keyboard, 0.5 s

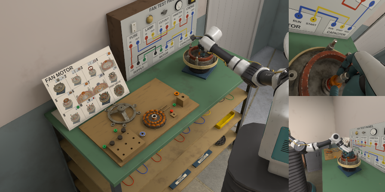R 296 989 1453, -6 100 2, -5 -2 100, 12, tips 18 28 107, 18 64 108, 6 45 63, -10 43 56, -22 42 51. Base. Camera 1098, -3 67 74, 100 4 0

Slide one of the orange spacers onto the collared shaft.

> f6 s1 x12 thumb -1 -1 0 index -1 1 0
